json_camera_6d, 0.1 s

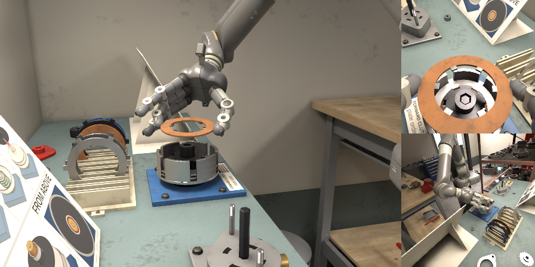R -27 -21 751, -25 73 -64, -96 -10 27, 108, tips 0 -70 176, 30 95 177, 0 62 178, -30 94 177. Base. Camera 332, -2 -96 -29
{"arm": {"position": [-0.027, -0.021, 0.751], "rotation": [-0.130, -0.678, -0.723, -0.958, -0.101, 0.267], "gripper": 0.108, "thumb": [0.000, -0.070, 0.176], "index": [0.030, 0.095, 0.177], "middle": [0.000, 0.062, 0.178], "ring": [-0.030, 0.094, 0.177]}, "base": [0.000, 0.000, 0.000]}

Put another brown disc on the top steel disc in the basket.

{"arm": {"position": [-0.027, -0.004, 0.756], "rotation": [-0.137, -0.742, -0.657, -0.953, -0.083, 0.292], "gripper": 0.093, "thumb": [0.000, -0.058, 0.177], "index": [0.030, 0.095, 0.177], "middle": [0.000, 0.045, 0.178], "ring": [-0.030, 0.094, 0.177]}, "base": [0.000, 0.000, 0.001]}
